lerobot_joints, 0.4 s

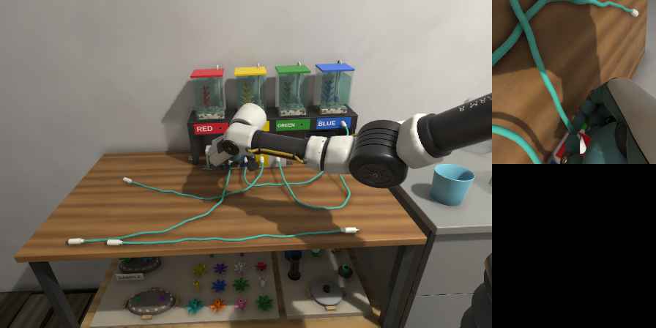R joints 39 31 50 6 -53 -41, 557 -621 27, -9 -66 -75, 95 16 -26, 0, tips 18 36 106, 19 55 108, 7 44 74, -10 40 66, -21 39 59. Torso joints 337. Base. Camera 378 158 466, 14 -87 -48, -99 -14 -4
{"j1.pos": 39.0, "j2.pos": 30.7, "j3.pos": 50.1, "j4.pos": 6.3, "j5.pos": -52.9, "j6.pos": -40.9, "grip.pos": 0, "thumb_x.pos": 17.7, "thumb_y.pos": 35.6, "thumb_z.pos": 106.4, "index_x.pos": 18.8, "index_y.pos": 55.1, "index_z.pos": 108.0, "middle_x.pos": 6.6, "middle_y.pos": 43.7, "middle_z.pos": 74.2, "ring_x.pos": -9.7, "ring_y.pos": 40.1, "ring_z.pos": 66.0, "little_x.pos": -21.0, "little_y.pos": 39.5, "little_z.pos": 59.5, "t1.pos": 336.9, "forward.pos": 0.0, "left.pos": 0.0, "turn_left.pos": 0.0}

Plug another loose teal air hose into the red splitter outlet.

{"j1.pos": 39.3, "j2.pos": 30.8, "j3.pos": 49.7, "j4.pos": 6.4, "j5.pos": -52.7, "j6.pos": -41.1, "grip.pos": 0, "thumb_x.pos": 18.8, "thumb_y.pos": 46.8, "thumb_z.pos": 99.9, "index_x.pos": 20.7, "index_y.pos": 44.0, "index_z.pos": 102.0, "middle_x.pos": 6.7, "middle_y.pos": 43.7, "middle_z.pos": 68.6, "ring_x.pos": -9.7, "ring_y.pos": 40.0, "ring_z.pos": 61.0, "little_x.pos": -21.0, "little_y.pos": 39.5, "little_z.pos": 56.2, "t1.pos": 336.9, "forward.pos": 0.0, "left.pos": 0.0, "turn_left.pos": 0.0}
